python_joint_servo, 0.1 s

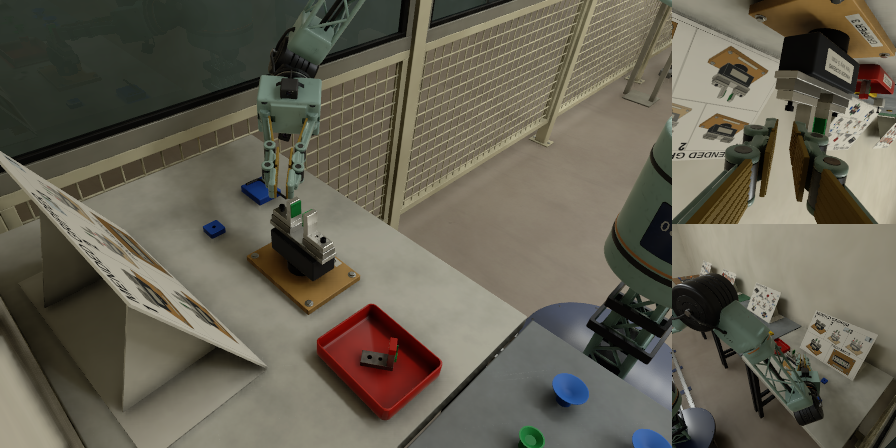R joints 55 63 84 -107 -87 29, 761 -492 145, 67 72 -20, -74 67 -4, 16. Torso joints 157. Camera 1172 64 635, -53 -55 -64, -73 68 3
arm.servo_j([0.967, 1.105, 1.467, -1.866, -1.514, 0.514])
arm.gripper.move(0.016)
torso.move(0.157)

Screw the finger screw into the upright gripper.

arm.servo_j([0.973, 1.044, 1.550, -1.830, -1.424, 0.461])
